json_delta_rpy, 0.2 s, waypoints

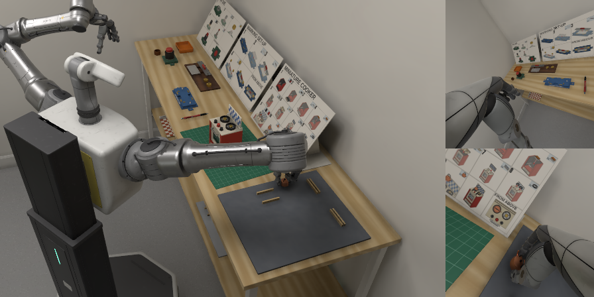R 551 -445 28, 5 9 -99, 87 -50 0, 16, tips 15 28 134, 16 74 135, 7 47 74, -11 44 66. L 465 380 378, 0 0 -100, -95 -32 0, 104, tips 9 10 133, 25 -112 135, 6 -113 135, -11 -113 131. Base. Camera -575 -926 1148, 64 44 -63, 59 -81 3

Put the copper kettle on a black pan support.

{"right": {"position": {"x": -0.9, "y": -1.0, "z": 14.3}, "rotation": {"roll": 0.1, "pitch": 0.1, "yaw": 0.0}, "grip": 0.01, "thumb": {"thumb_x": 0.0, "thumb_y": 7.0, "thumb_z": -1.0}, "index": {"index_x": 0.2, "index_y": -6.9, "index_z": -1.2}, "middle": {"middle_x": 0.0, "middle_y": 0.0, "middle_z": -1.9}, "ring": {"ring_x": 0.0, "ring_y": 0.5, "ring_z": -2.0}}, "left": {"position": {"x": -0.3, "y": 0.0, "z": 0.3}}}
